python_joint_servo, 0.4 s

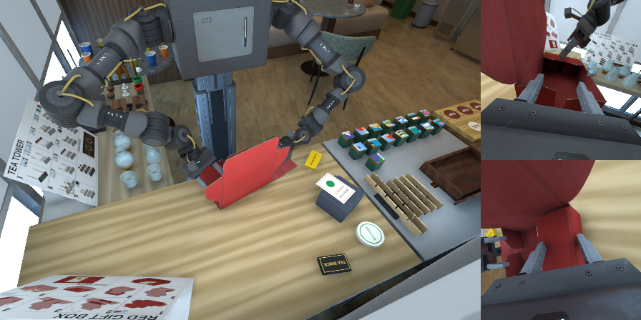R joints 76 47 -108 120 -30 -30 -50, 488 -165 82, 39 44 -81, 29 -89 -35, 62. L joints 50 38 -109 98 24 17 -130, 444 23 80, 23 -97 -7, -97 -23 -1, 65. Torso joints 784. Base. Camera 1017 -265 787, -63 23 -74, 34 94 1
right.servo_j([1.328, 0.818, -1.883, 2.087, -0.527, -0.525, -0.869])
right.gripper.move(0.062)
left.servo_j([0.881, 0.657, -1.905, 1.709, 0.411, 0.304, -2.273])
left.gripper.move(0.065)
torso.move(0.784)
base.move(0.000, 0.000, 0.000)

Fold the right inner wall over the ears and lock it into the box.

right.servo_j([1.328, 0.813, -1.883, 2.081, -0.527, -0.517, -0.868])
right.gripper.move(0.061)
left.servo_j([0.878, 0.656, -1.907, 1.699, 0.404, 0.305, -2.267])
